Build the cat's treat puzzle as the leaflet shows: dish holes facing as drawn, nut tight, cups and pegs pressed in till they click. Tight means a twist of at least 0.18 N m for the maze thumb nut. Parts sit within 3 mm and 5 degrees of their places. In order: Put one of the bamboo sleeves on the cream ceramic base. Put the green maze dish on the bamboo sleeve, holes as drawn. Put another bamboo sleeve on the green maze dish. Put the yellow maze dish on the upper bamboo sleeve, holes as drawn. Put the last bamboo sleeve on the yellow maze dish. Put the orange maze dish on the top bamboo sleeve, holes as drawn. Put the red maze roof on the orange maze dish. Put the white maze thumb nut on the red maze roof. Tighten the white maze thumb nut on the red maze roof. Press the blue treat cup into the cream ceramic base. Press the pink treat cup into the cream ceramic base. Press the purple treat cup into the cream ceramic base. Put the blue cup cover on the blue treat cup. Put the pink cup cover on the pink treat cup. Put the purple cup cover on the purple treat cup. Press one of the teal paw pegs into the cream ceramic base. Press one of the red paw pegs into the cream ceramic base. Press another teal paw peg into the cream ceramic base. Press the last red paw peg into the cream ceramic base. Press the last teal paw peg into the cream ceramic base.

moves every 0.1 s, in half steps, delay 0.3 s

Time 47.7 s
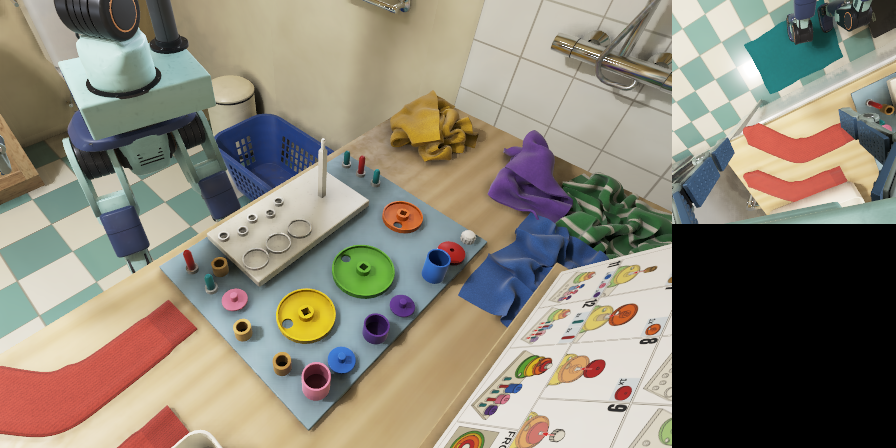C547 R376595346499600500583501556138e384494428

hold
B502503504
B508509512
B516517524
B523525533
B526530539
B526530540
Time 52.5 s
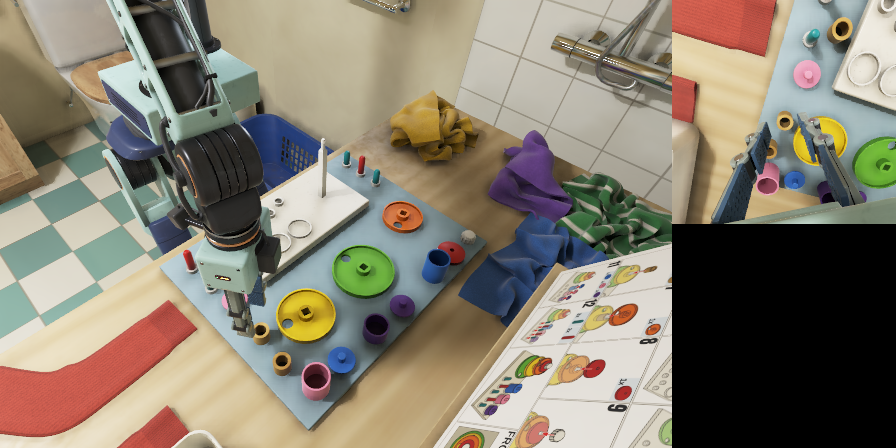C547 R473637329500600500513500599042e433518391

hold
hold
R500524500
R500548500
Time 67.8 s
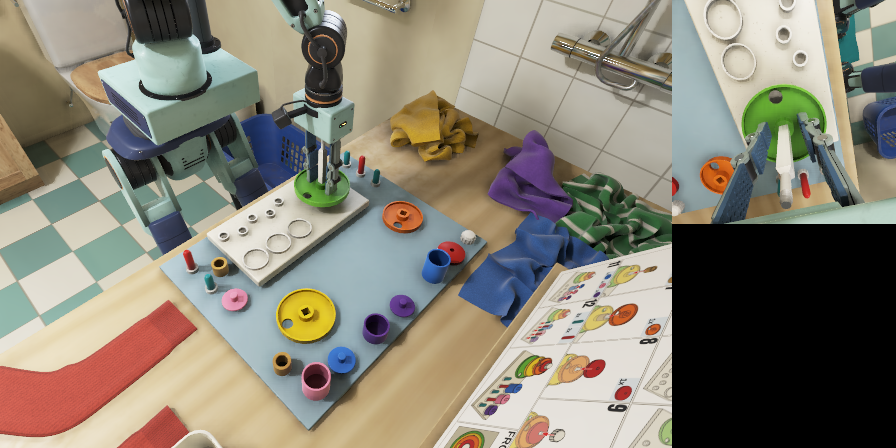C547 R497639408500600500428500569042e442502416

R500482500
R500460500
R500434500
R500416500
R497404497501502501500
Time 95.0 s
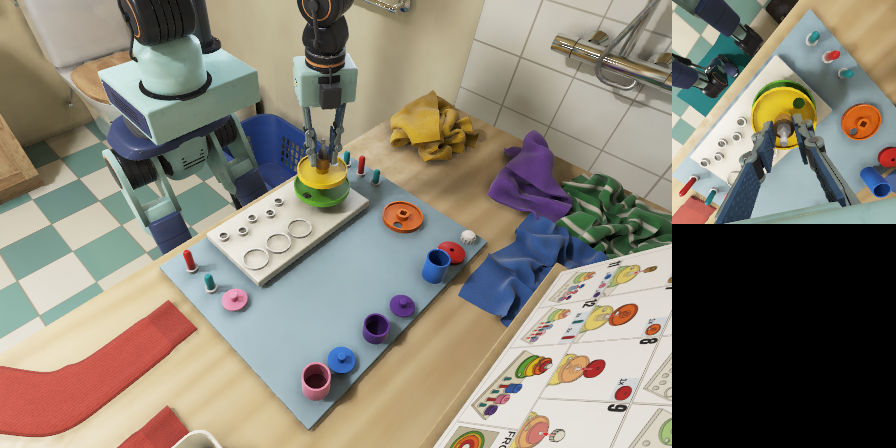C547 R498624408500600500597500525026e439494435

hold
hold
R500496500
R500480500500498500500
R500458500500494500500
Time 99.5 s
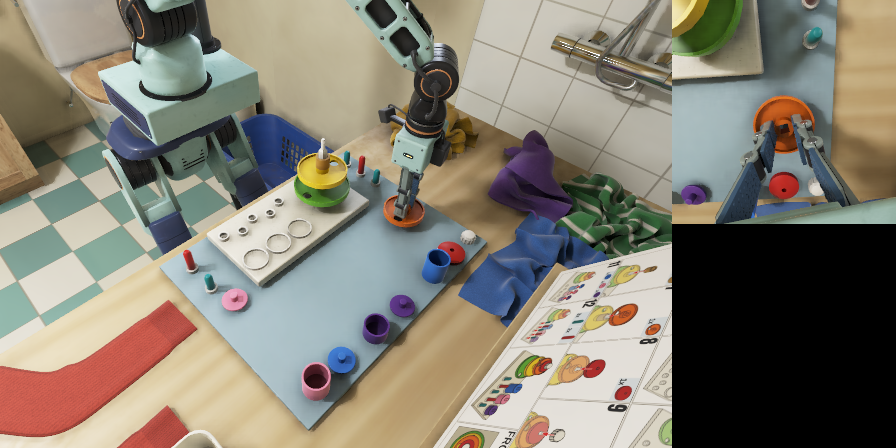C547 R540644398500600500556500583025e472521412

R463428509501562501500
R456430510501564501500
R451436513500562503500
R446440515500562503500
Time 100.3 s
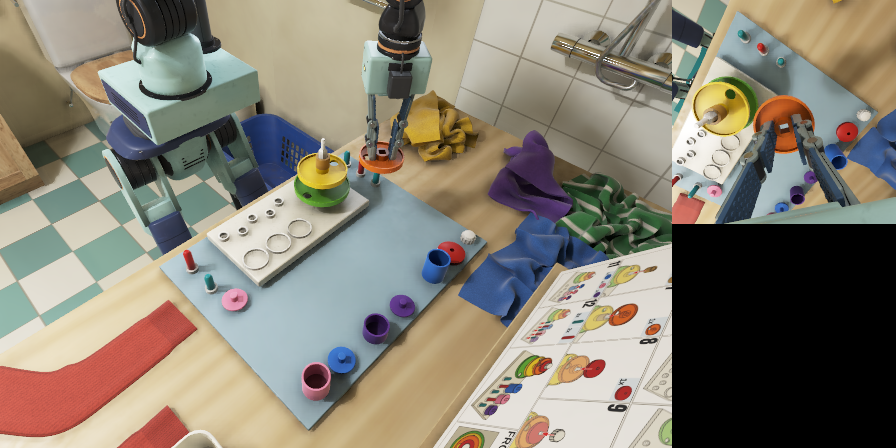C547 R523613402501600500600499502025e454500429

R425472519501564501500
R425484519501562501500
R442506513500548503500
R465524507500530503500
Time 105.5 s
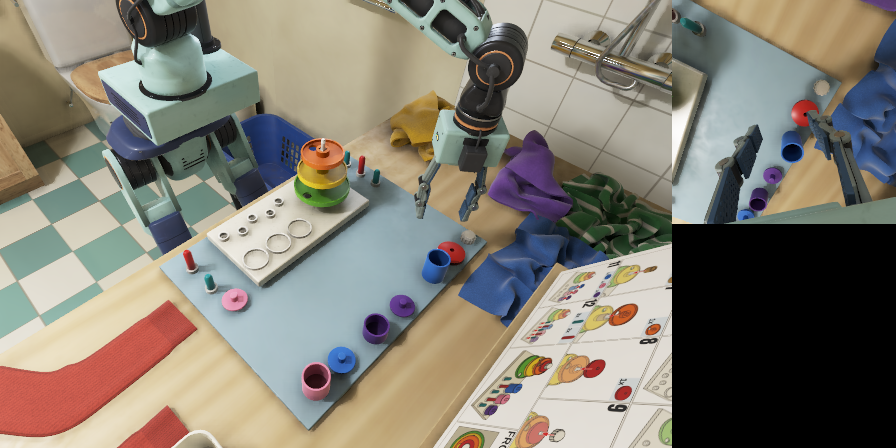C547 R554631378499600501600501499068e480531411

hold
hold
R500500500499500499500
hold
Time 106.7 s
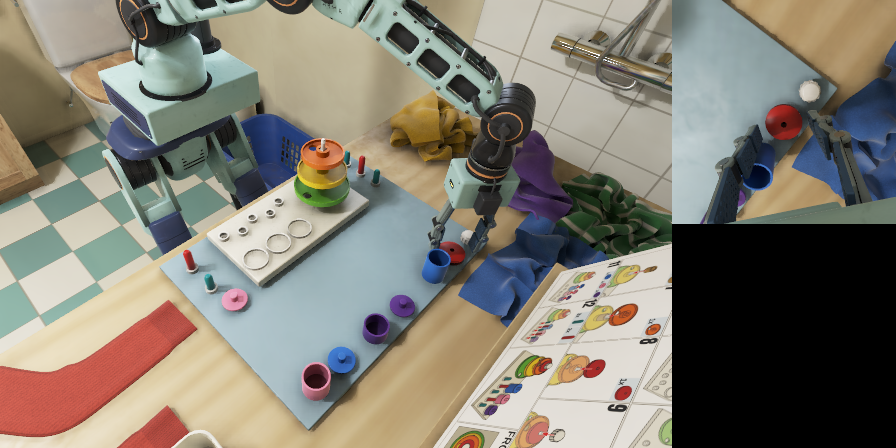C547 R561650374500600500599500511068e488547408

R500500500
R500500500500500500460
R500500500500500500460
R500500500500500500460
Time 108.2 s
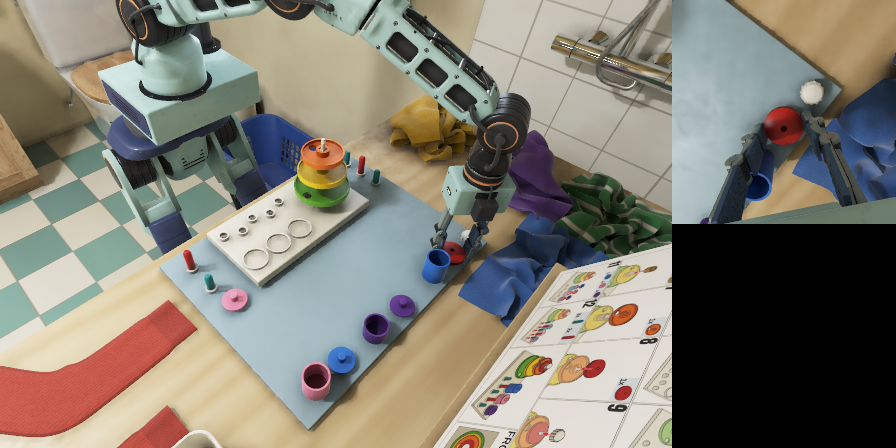C547 R561651374500600500599500511051e488547408

R459430522500468500500
R447428529500464500500
R438436532501464501500e441422506
R437440536501464501500e438428509
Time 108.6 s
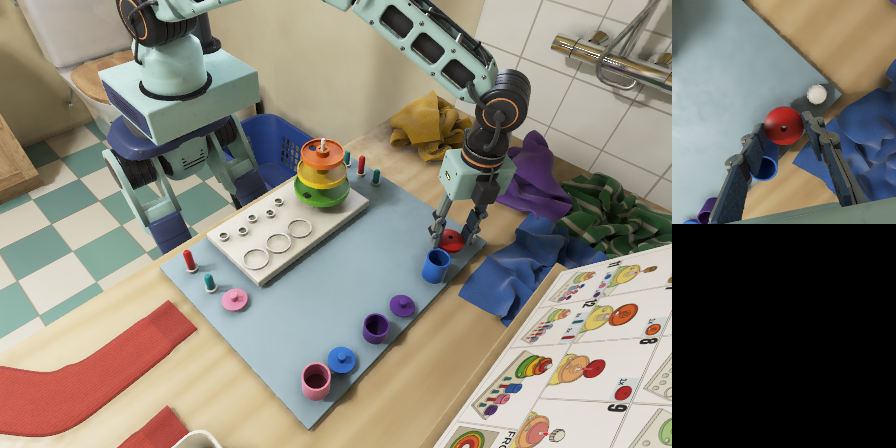C547 R558641376501600500597500523051e484540408

R434444536501464501500e438434515
R431446539503464503500e438436520
R430448537501464504500e438440523
R430452537500464503500
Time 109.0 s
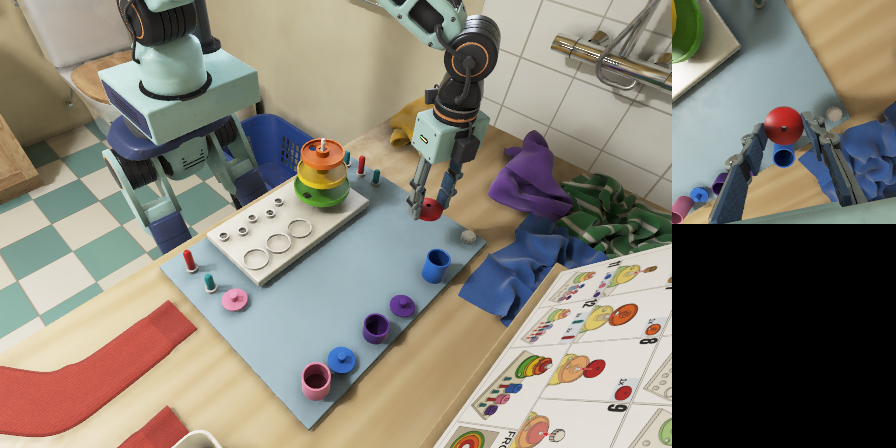C547 R545628383501600499588499548051e471522411

R430456537501464501500
R428456539501464501500
R428458539503464503500
R424460540503464503500
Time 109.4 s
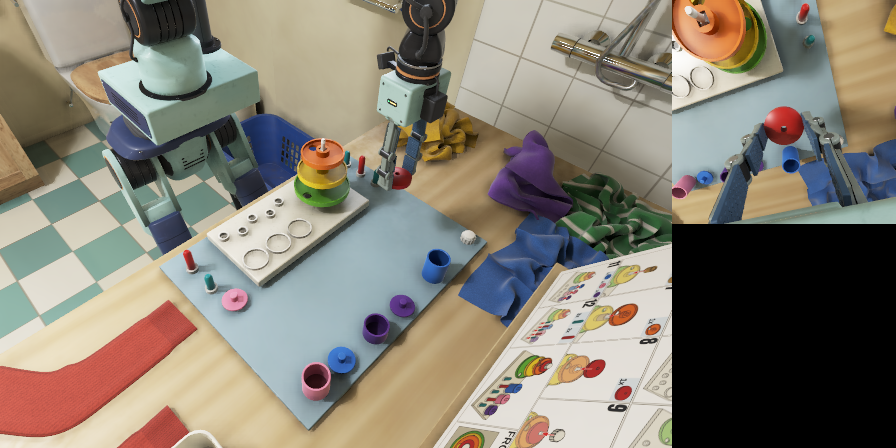C547 R529617391501600499571500571051e457508416

R424464540501464501500
R423470542501464501500
R427478540501466501500
R444498532501474501500
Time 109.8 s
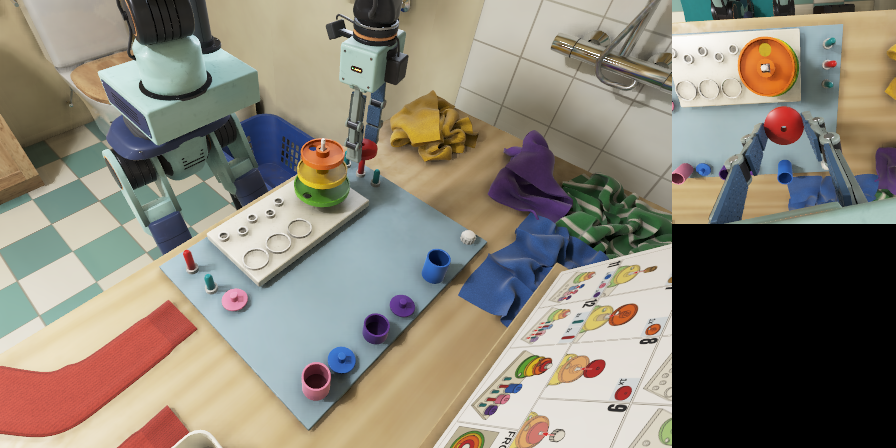C547 R513608400501600500549500587051e443497426

R462516522501484501500
R485516510
R496506501501498501500
hold
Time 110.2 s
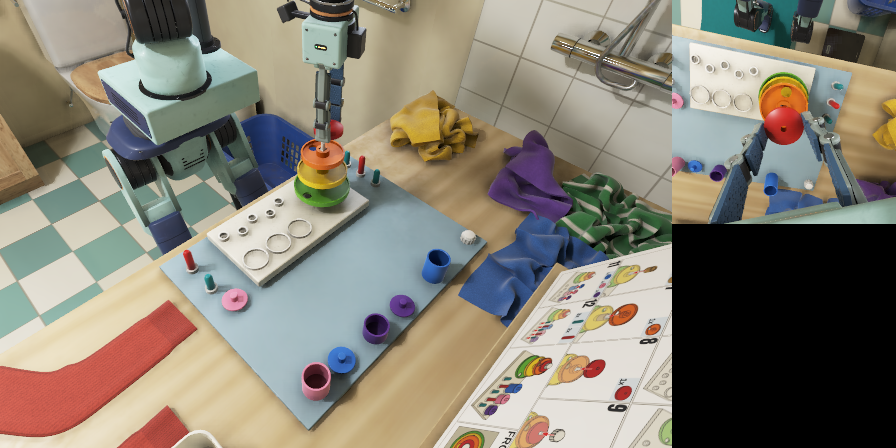C547 R498606408501600499528500596051e431491441

hold
R500512500
R500524500
R500530500
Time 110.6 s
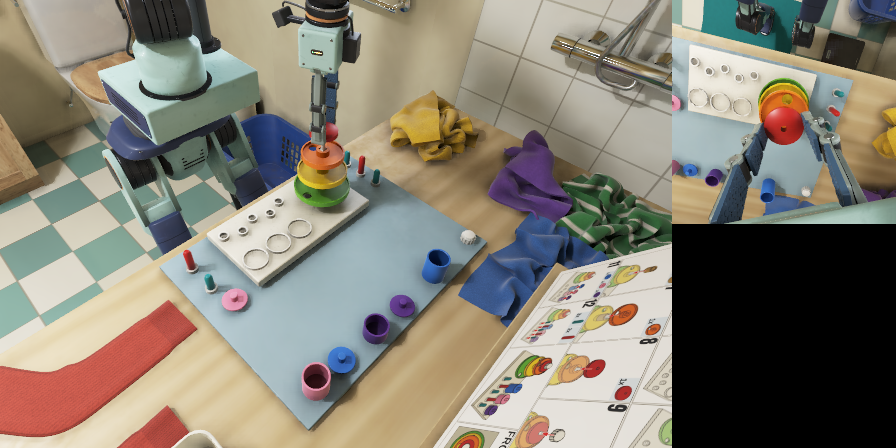C547 R498607408500600500527500596051e431491441

R500530500
R500528500
R500522500
R500512500
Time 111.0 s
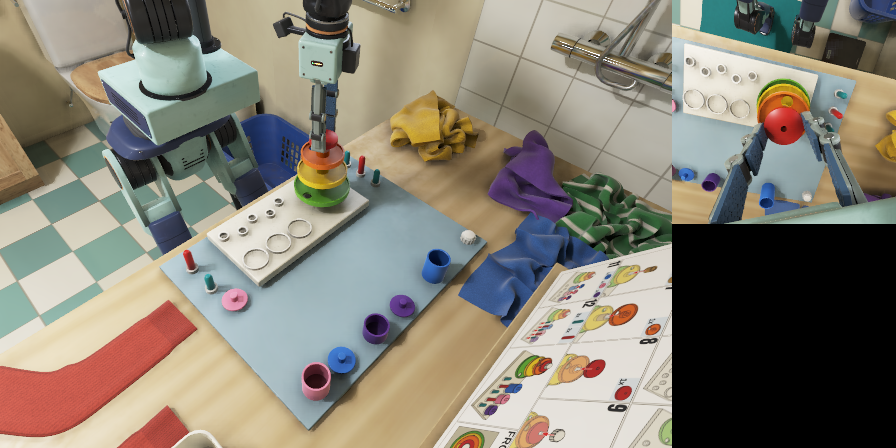C547 R498612408500600500527500596051e432492438

hold
hold
R500502500500500500517
hold
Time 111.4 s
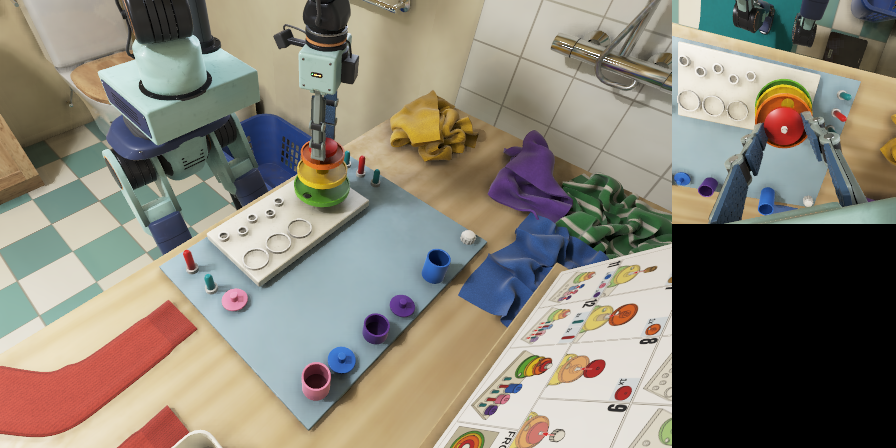C547 R498616408500600500527500596051e434493436

hold
hold
hold
hold
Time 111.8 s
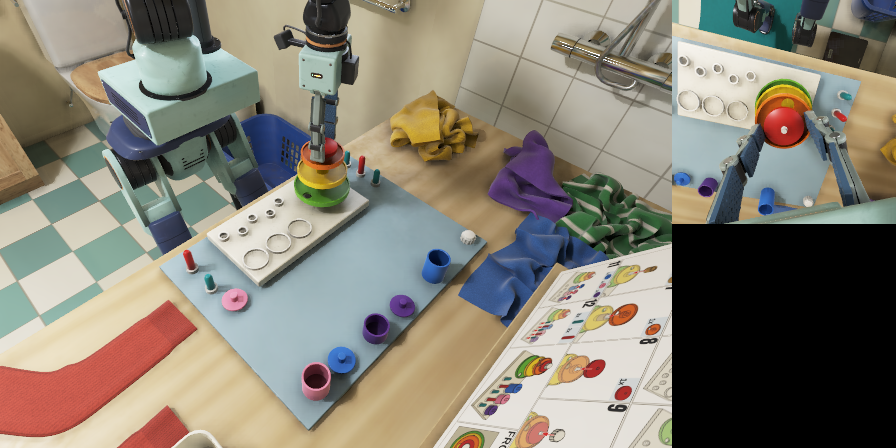C547 R498616408500600500527500596067e434493435

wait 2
R500490500500498500500
R501470499500494500500
R524462493500484500500
R558470481500470500500
R585492474500458500500
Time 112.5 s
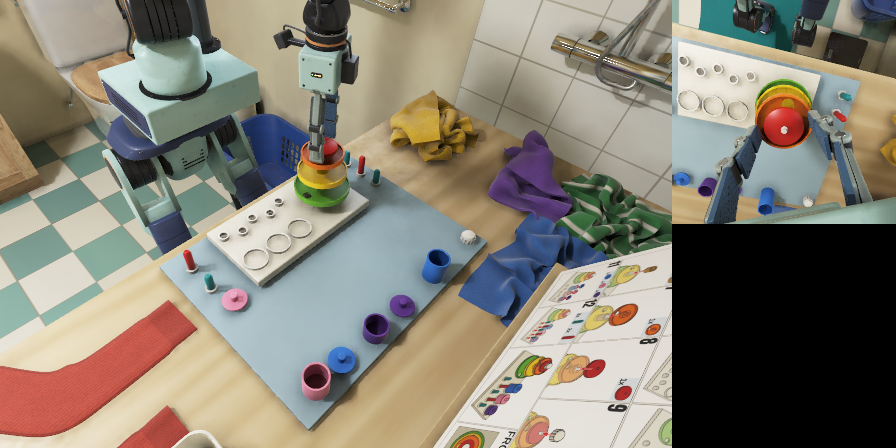C547 R498615408500600500527500596069e433493436

R594512469500454500500
R596524471500454500500
R594532469500456500500e566556424
R596536471500454497500
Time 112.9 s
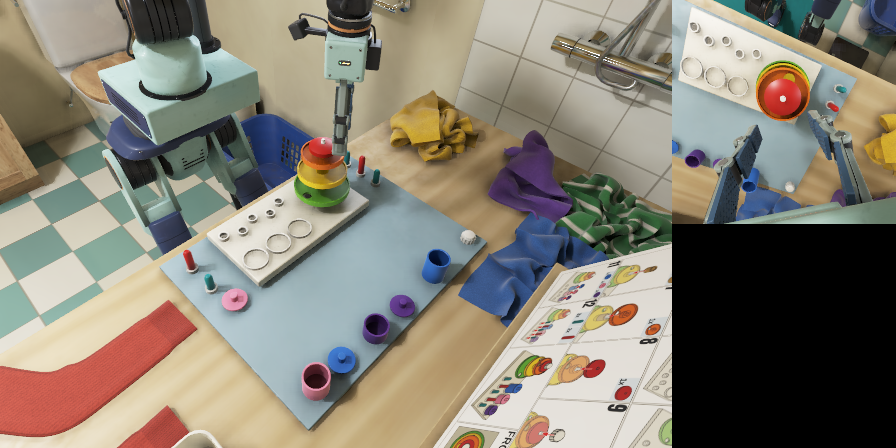C547 R508609404500600500506500600069e438495430

R596540468500452497500
R594542469500452497500
R593544471500454497500
R592546472499454496500
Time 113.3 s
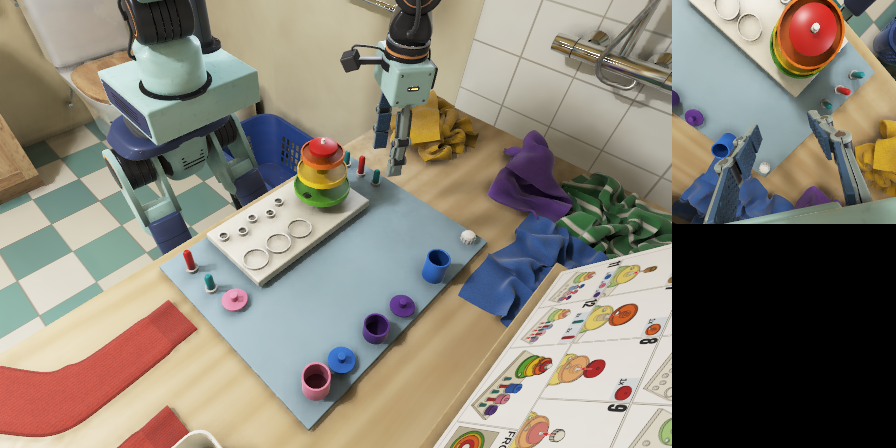C547 R529616398499600501472499596069e453507414

R592548472497454497500
R589550472497454497500
R590554471499452496500
R575550475499460496500
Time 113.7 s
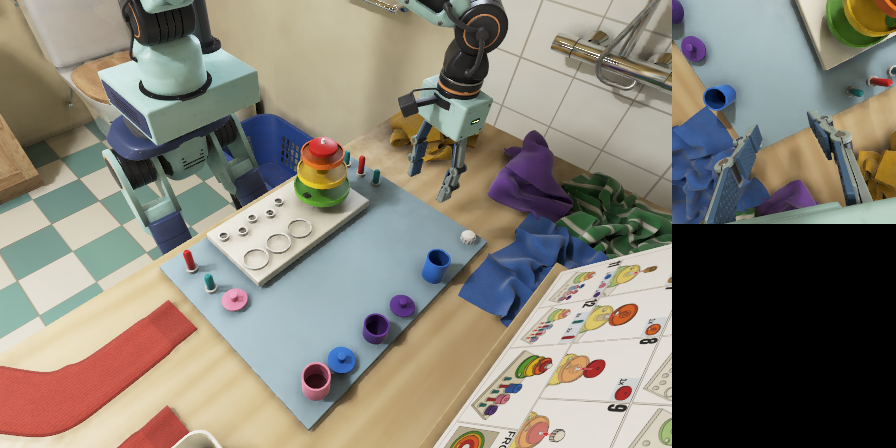C547 R550625391499600501440498580069e469525405

R556542482500472497500
R532528490499484499500
R514512494
R503500497497498497500
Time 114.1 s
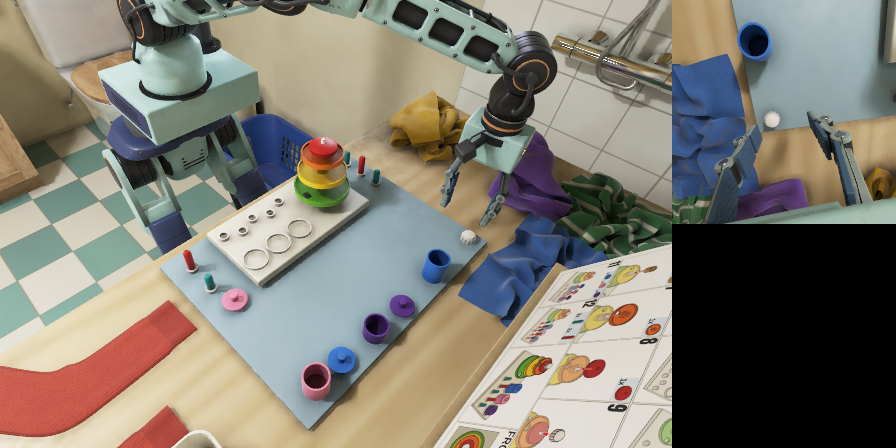C547 R568636386499600501417499556069e485546404

hold
hold
hold
R503514500500500500473
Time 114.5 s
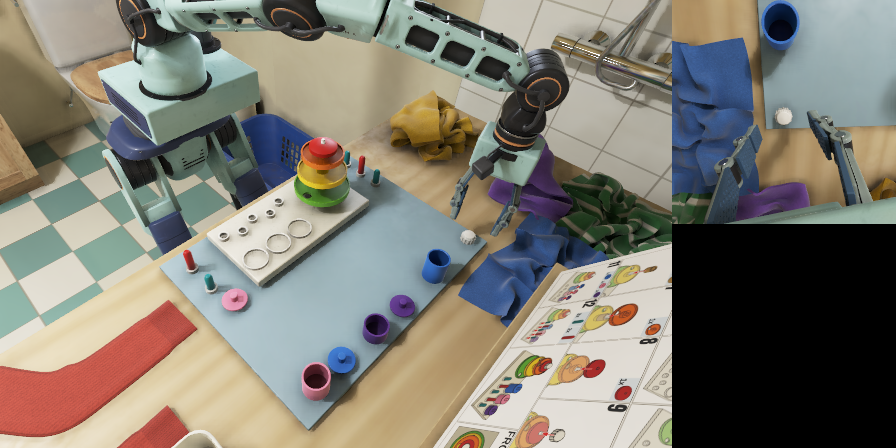C547 R572640384499600500413499550069e489553405

R503530500
R501544501
R500544500
R500538500
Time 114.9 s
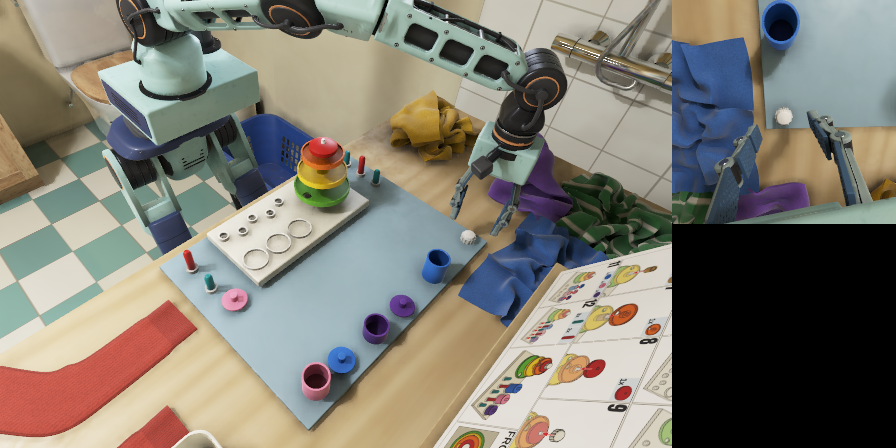C547 R572640384500600500413500549066e489553405

R500526500
R500512500
hold
hold
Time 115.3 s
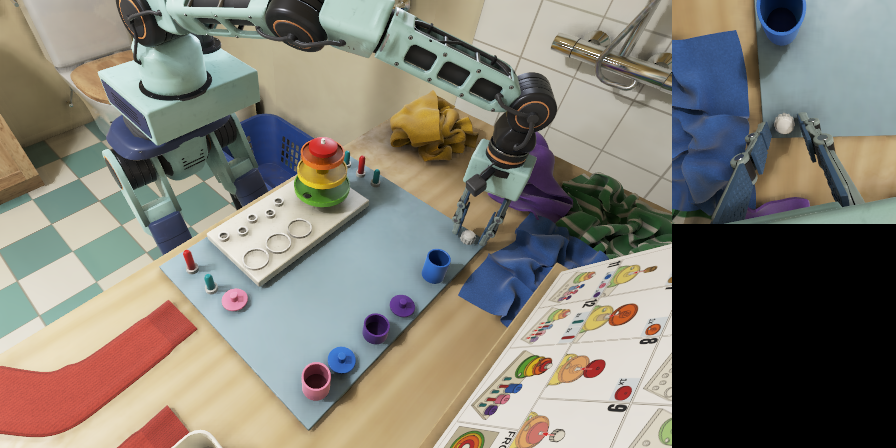C547 R572650384499600500413499549042e490558405

R500500500500500500460
R500500500500500500460
R500500500500500500460
hold
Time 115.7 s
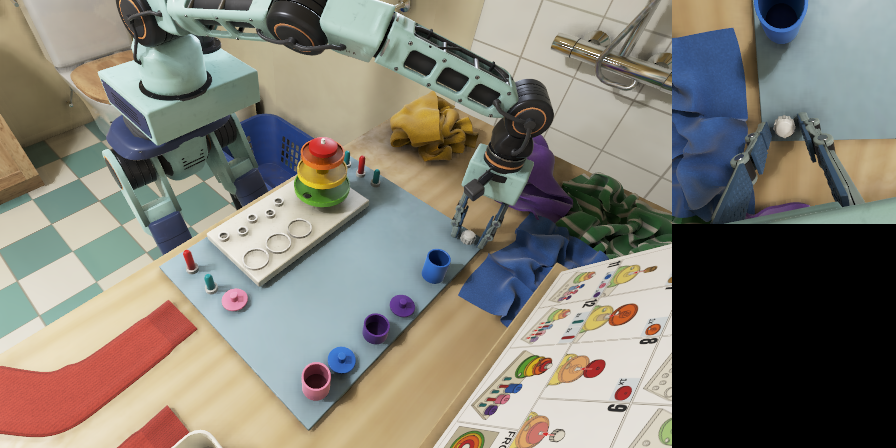C547 R572651384500600500413500549042e490558405

hold
hold
hold
hold
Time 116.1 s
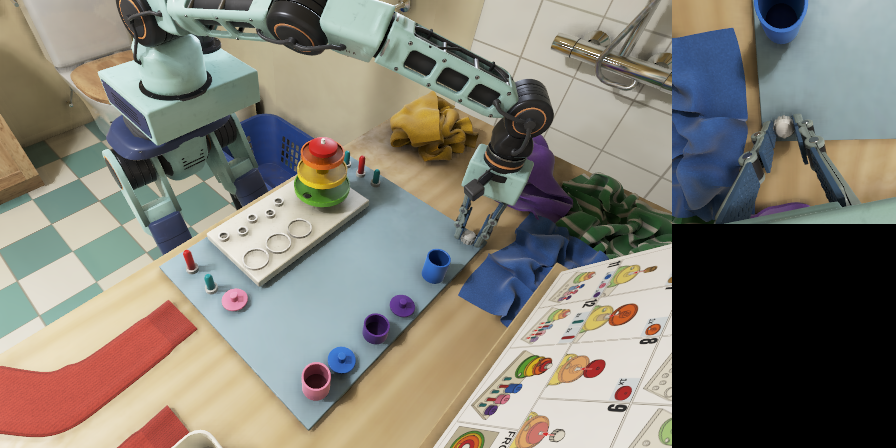C547 R572651384500600500413500549027e490558405

R490480504500494500500
R477458509500482500500
R452442515501466499500e449426472
R428438522503454500500e429412467
R417434525500446500500e419406474
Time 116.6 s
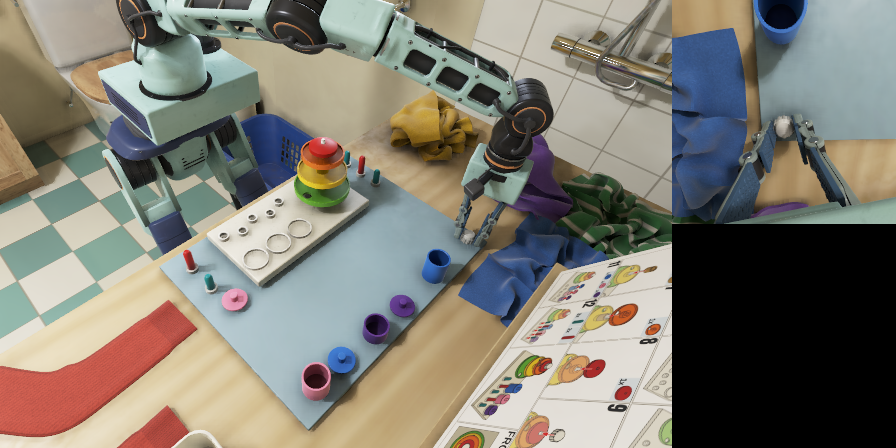C547 R571648385500600500411500546027e488553404

R413434529501444501500
R413440529503446503500
R411442528503446503500
R408442528501444501500
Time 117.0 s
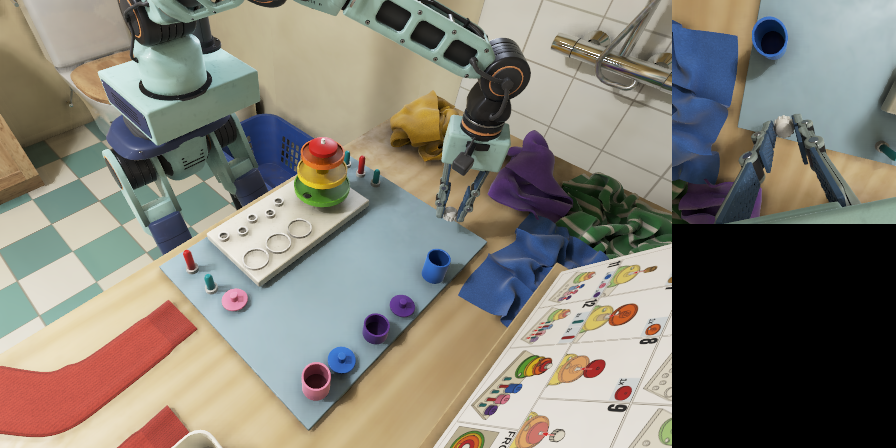C547 R556635390501600499401501513027e471533398

R411442528501446501500
R410442529501446501500
R410446529503446503500
R407448529501444504500
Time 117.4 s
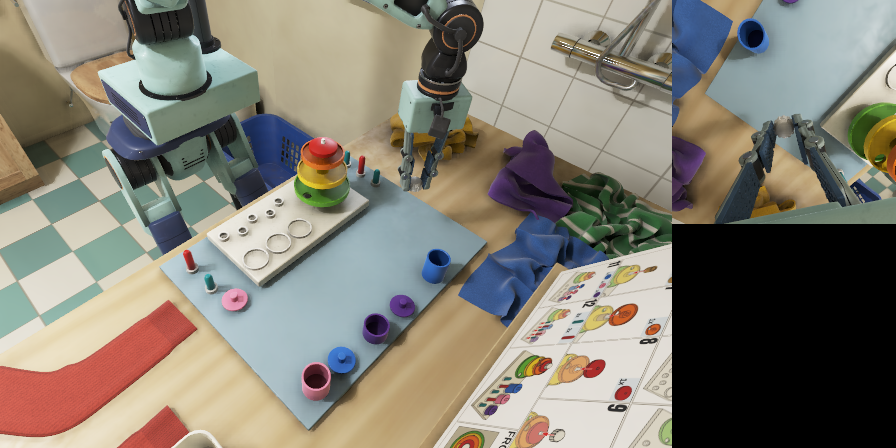C547 R539624395501600499403501477027e457521398

R407450529501444501500
R406454531501444501500e406464528
R407462529501448501500
R431486522503462503500
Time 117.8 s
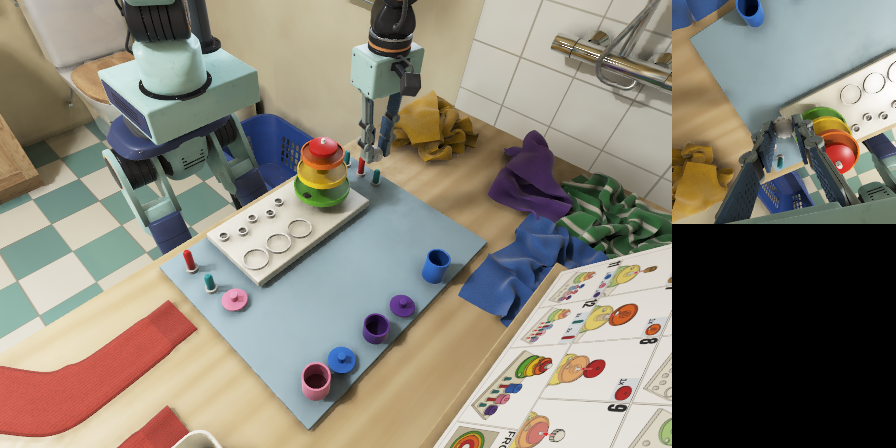C547 R519612401501600499420500440027e438508403

R456508513503476503500
R480512506
R494504503
hold
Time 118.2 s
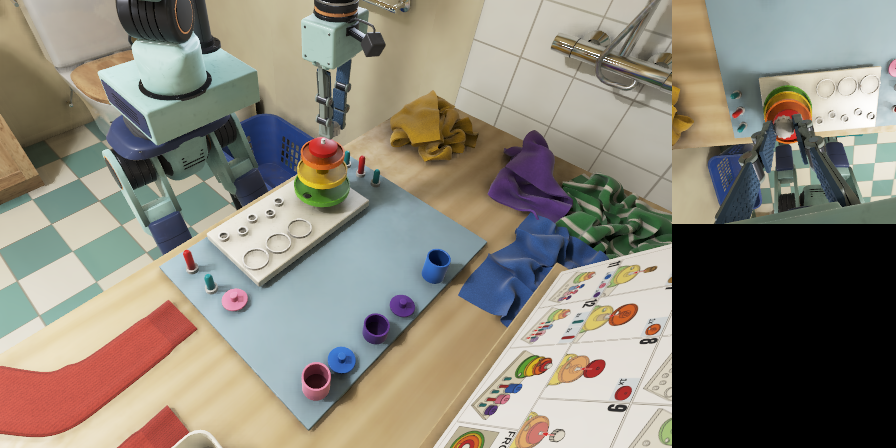C547 R499606408501600499448500415027e418502409

hold
R500508500
R501518501
R503524500
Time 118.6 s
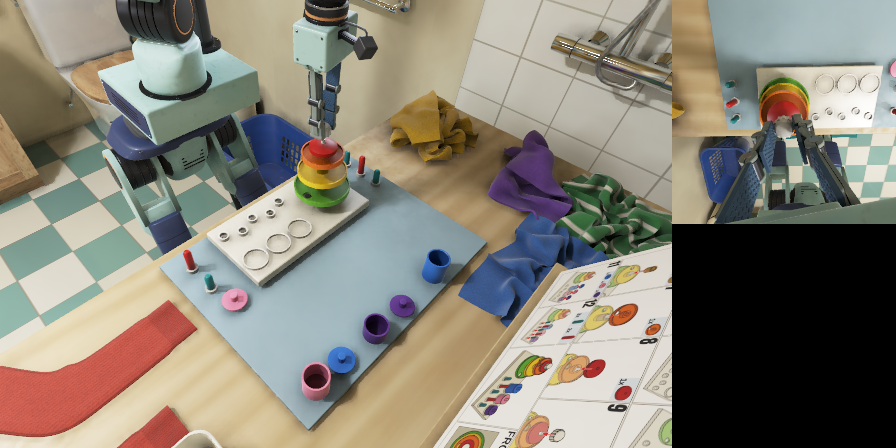C547 R498607408500600500451500413027e417502409

R501520499
R500512500
hold
hold
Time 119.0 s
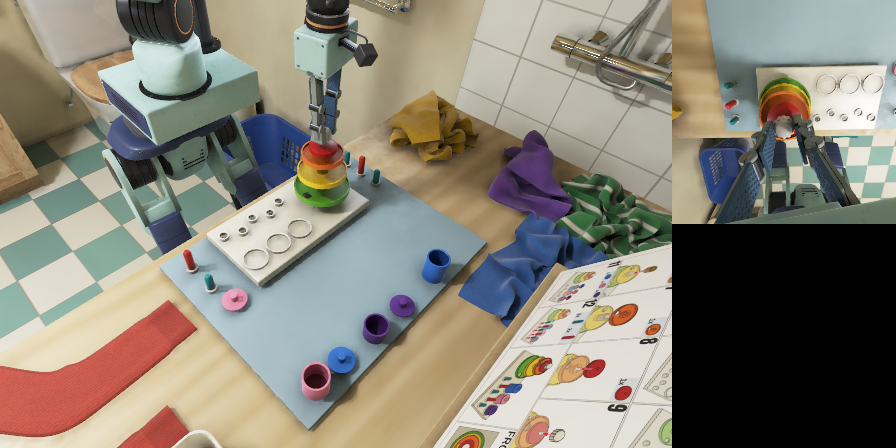C547 R498610408500600500450500413027e419503407

R501504499500544500500
R501504499500590500500
R501504499499610501500
R503504500499610501500
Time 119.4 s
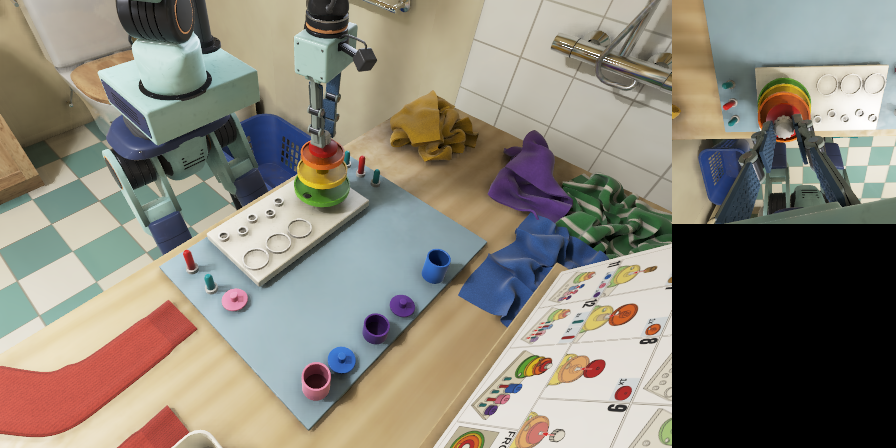C547 R498611408500600500450500413027e419503407

R503504500499608501500
R503504500499608501500
R503504500499608501500
R503504500499610501500
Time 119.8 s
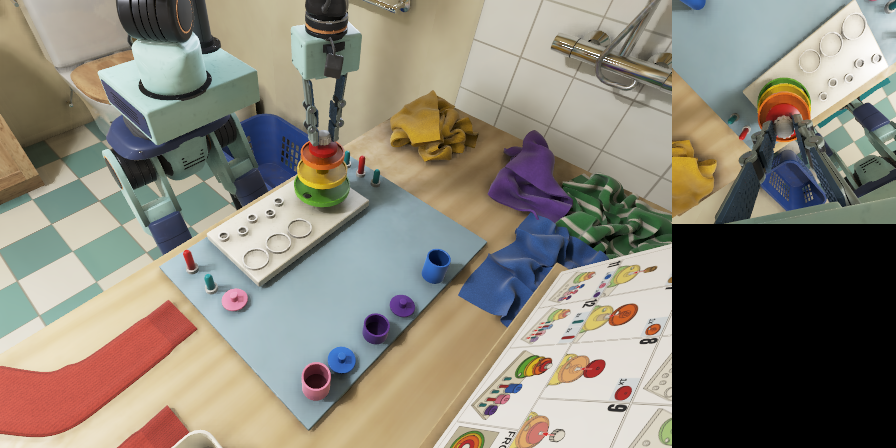C547 R498611408500600501405500469027e423497419

R503504500500610503500
R503504500500610503500
R503504500501610501500
R503504500501610501500
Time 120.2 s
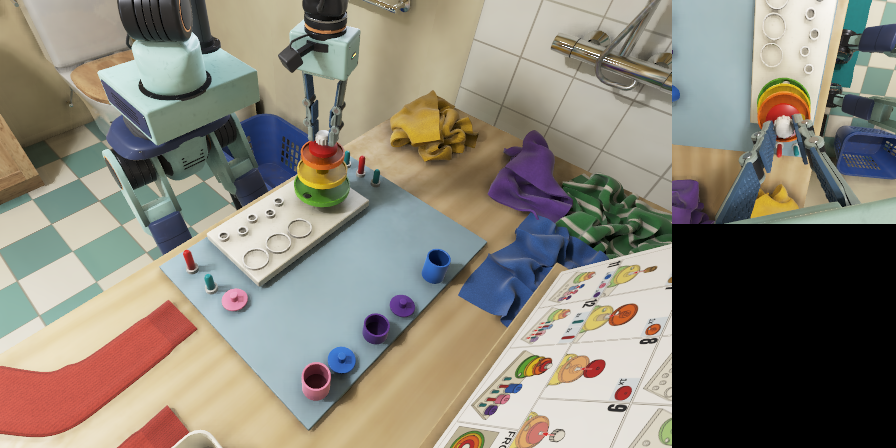C547 R497611408501600500411500547027e427493429

R503504500501610501500
R504504499501608501500
R504504499501608501500
R504504499501610501500
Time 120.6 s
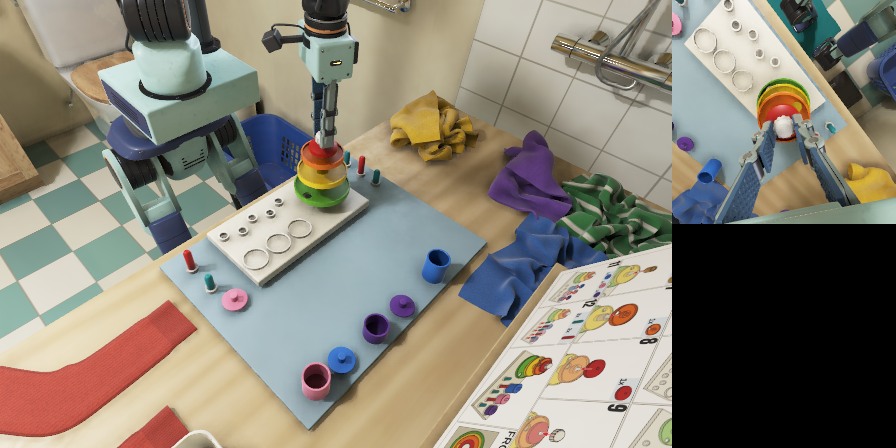C547 R497611408500600500484500599027e430492435

R504504499500610500500e501500501
R504504499500610500500
R504504499500610500500
R504504499500608500500
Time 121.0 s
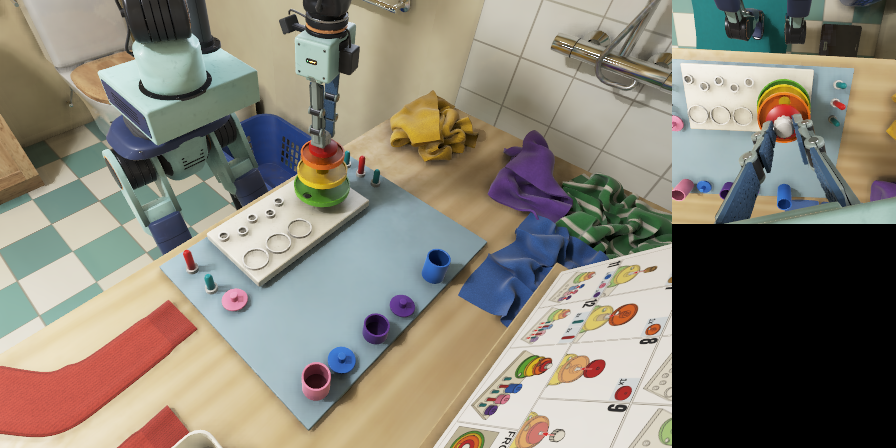C547 R497611408500600500552500585027e431492436

R504504499500610500500
R504504499499612501500
R503502500499608501500
R503502500499610501500
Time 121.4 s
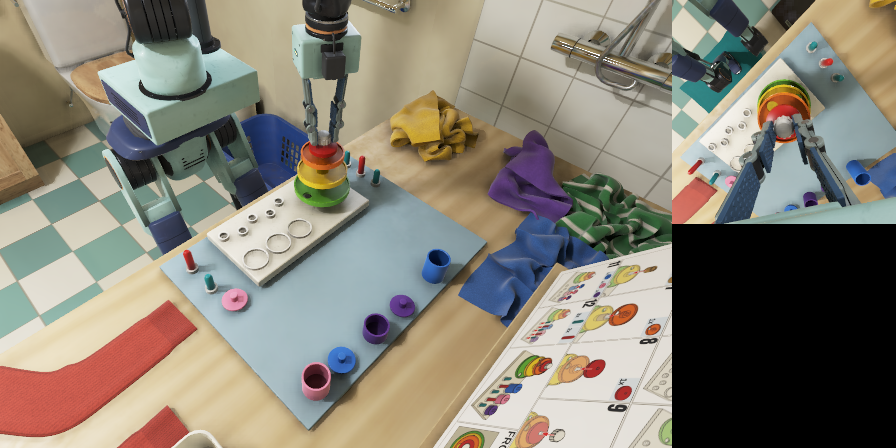C547 R498611408500600500598500521027e432492438

R503502500499610501500
R503502500501612501500
R501502499501610501500
R503502500501604501500
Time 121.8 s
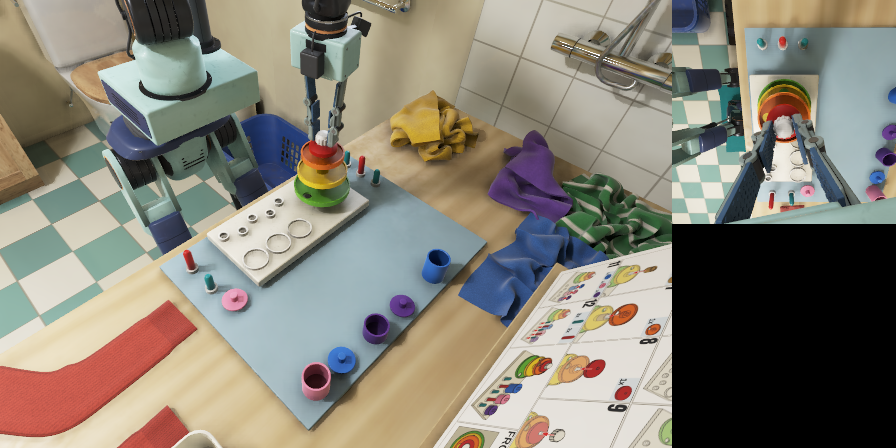C547 R498611408500600500582500443027e432492440

R503502500501584501500
R503502500501562501500
R503502500500550500500
R503502500500548500500
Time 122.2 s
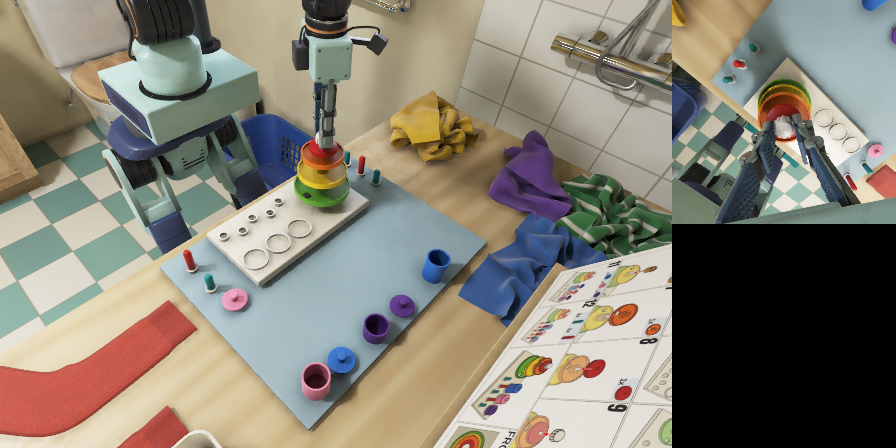C547 R498611408500600500516500401027e433492441

R503502500500538500500
R503502500500522500500
hold
hold
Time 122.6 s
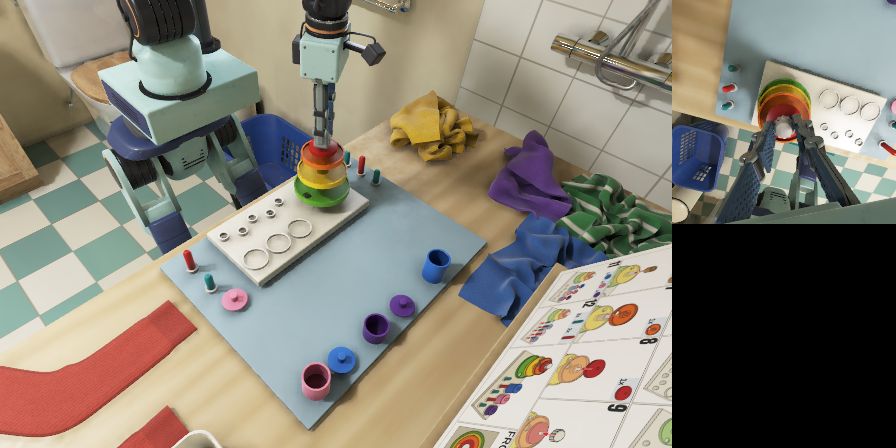C547 R498611408500600500475500403027e434492441

R503502500500500500512
hold
hold
hold
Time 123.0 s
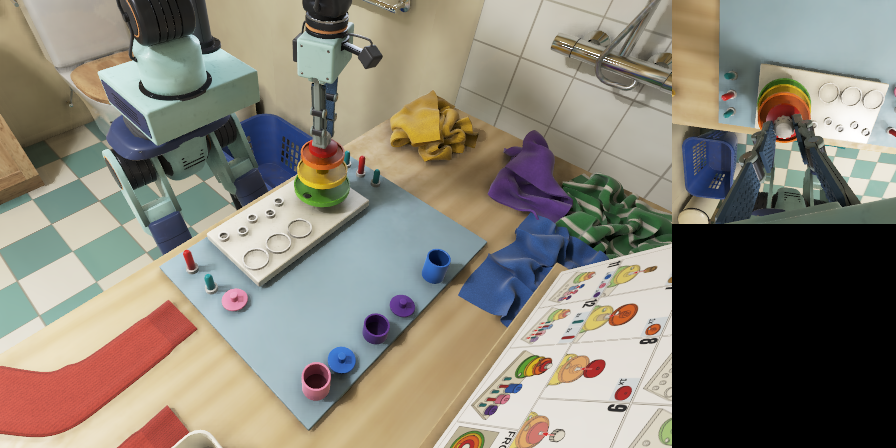C547 R498611408500600500466500406027e434492441

hold
hold
R499500499500494500500
R499500499500460500500
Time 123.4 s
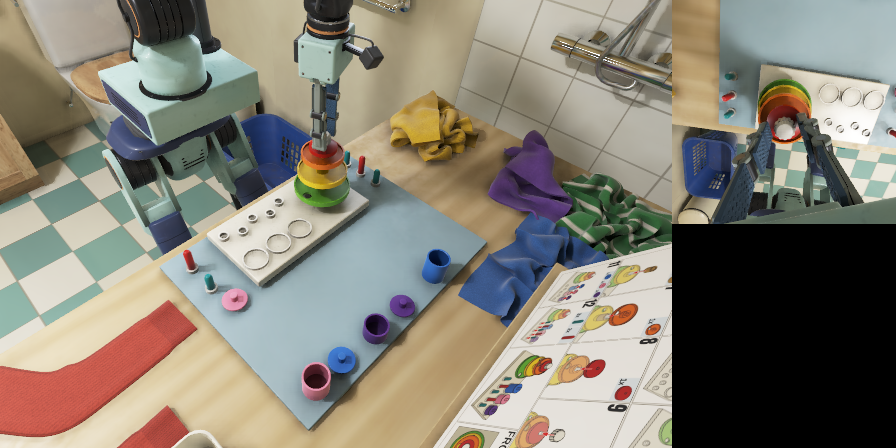C547 R498612408500600500466500406039e434492441

R500500500501418499500
R501500501501396499500
R500500500500390500500
R500500500500392500500
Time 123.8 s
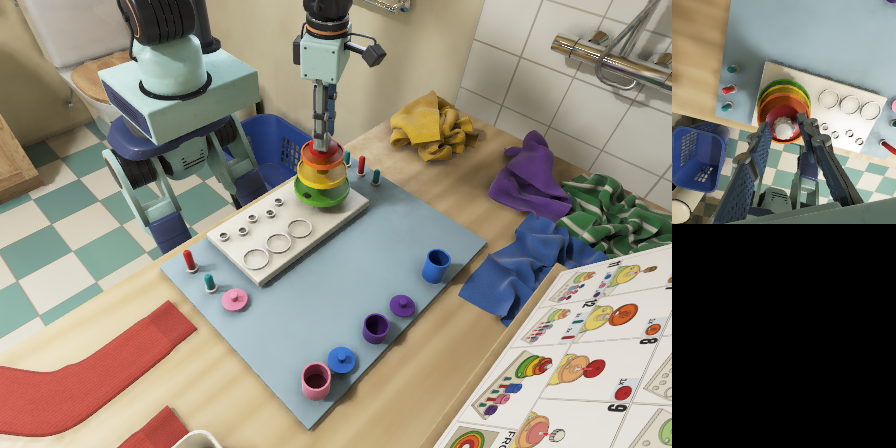C547 R498612408500600500486500401039e434492441

R500500500500392500500
R500500500500394500500
R500500500501392499500
R500500500501392499500
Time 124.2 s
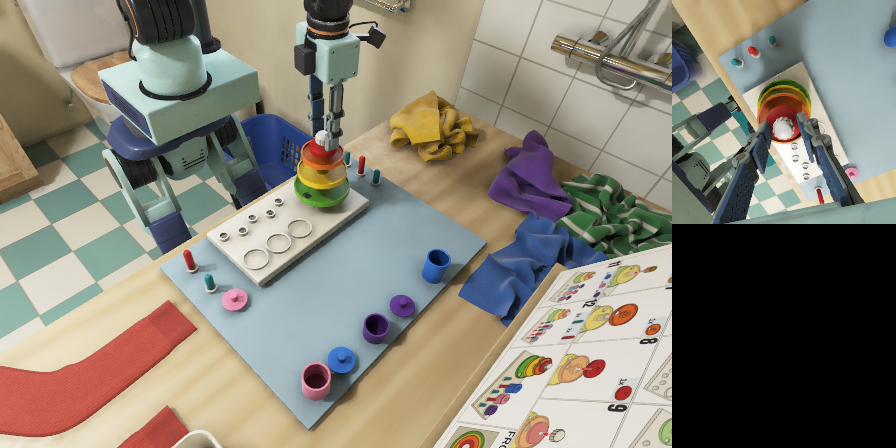C547 R498612408500600500563500422039e434492440

R500500500500394497500
R500500500499392499500
R500500500500392500500
R500500500500392500500
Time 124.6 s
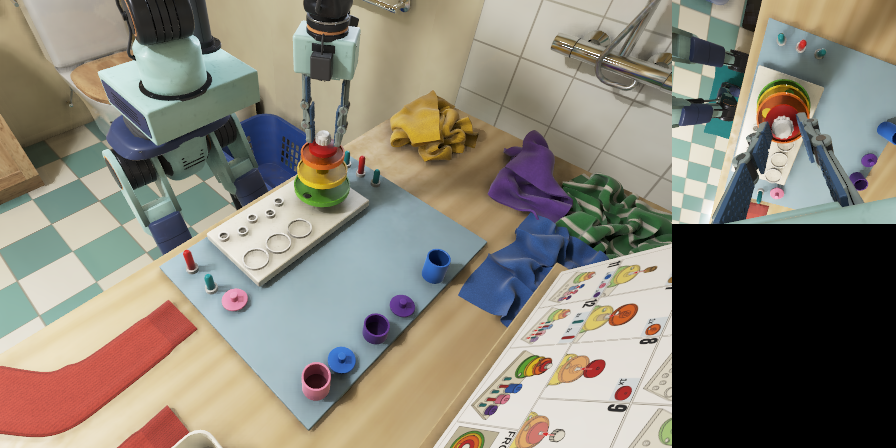C547 R498612408500600500600500503039e433492439

R500500500500392500500
R500498500500394500500
R500500500501390499500
R500500500501392499500
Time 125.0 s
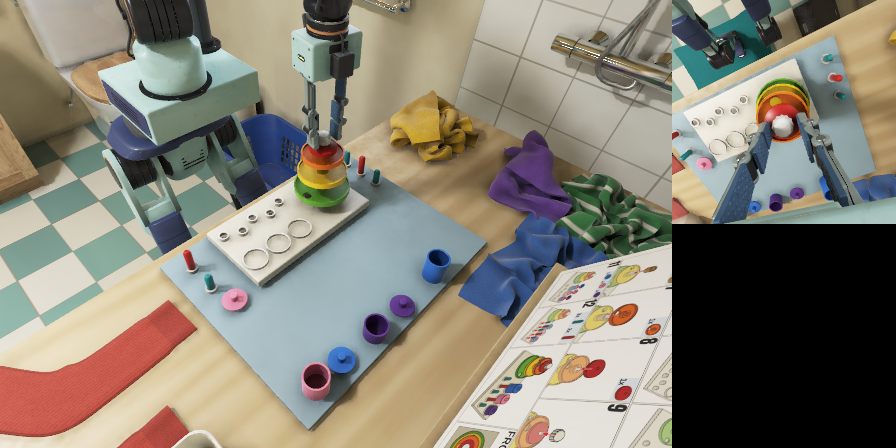C547 R498612408500600500574500567039e432492439

R500500500500394500500
R500500500499392499500
R500500500499390499500
R500500500500390500500
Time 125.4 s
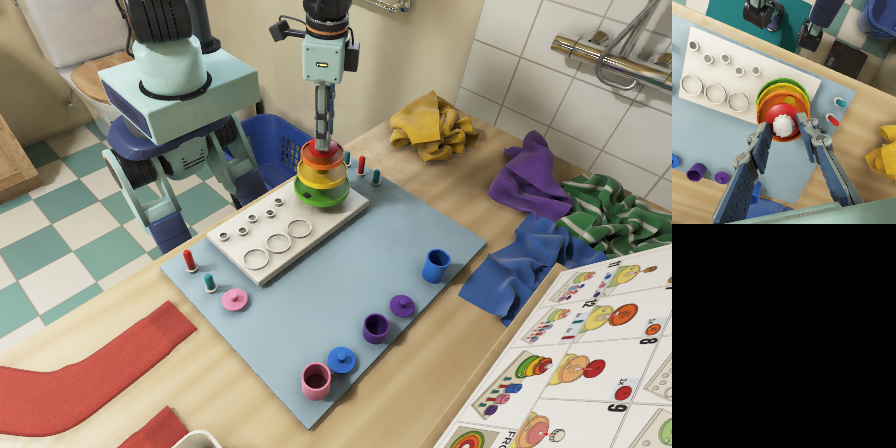C547 R498611408500600500492500600039e432492437

R500500500500392500500e493502482
R500500500501394499500
R499498499501394499500
R500500500500392500500
